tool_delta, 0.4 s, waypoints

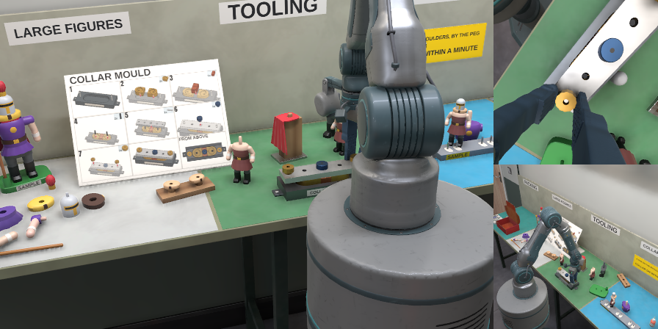R 236 622 1260, -1 100 0, -61 0 80, 28. Base. Camera 691, -2 45 89, 100 5 0

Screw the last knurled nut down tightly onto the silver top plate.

R489494500500499606472 B500500500
